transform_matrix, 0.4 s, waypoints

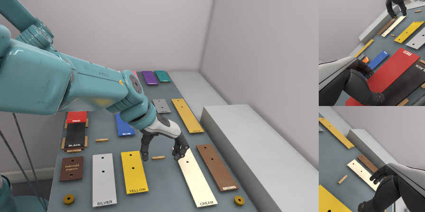R 560 -228 104, 0 0 -100, 100 0 0, 64, tips 15 7 125, 21 87 126, 4 87 125. L 346 60 102, 0 0 -100, -100 0 0, 52, tips 16 -14 125, 21 -81 126, 4 -82 127. Base. Camera 413 -629 512, 26 81 -52, 97 -24 10
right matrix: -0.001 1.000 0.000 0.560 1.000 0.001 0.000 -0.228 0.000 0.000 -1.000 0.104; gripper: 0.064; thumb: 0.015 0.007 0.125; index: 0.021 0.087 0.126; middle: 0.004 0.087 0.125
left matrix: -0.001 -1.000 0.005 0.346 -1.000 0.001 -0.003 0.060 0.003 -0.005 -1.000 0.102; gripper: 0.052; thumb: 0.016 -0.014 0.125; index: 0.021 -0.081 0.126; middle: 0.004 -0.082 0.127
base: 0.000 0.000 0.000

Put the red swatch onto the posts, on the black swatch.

right matrix: -0.001 1.000 0.000 0.560 1.000 0.001 0.000 -0.228 0.000 0.000 -1.000 0.105; gripper: 0.065; middle: 0.004 0.086 0.125
left matrix: -0.001 -1.000 0.000 0.333 -1.000 0.001 0.000 0.060 0.000 0.000 -1.000 0.090; gripper: 0.038; thumb: 0.016 -0.020 0.125; index: 0.021 -0.077 0.126; middle: 0.004 -0.080 0.126
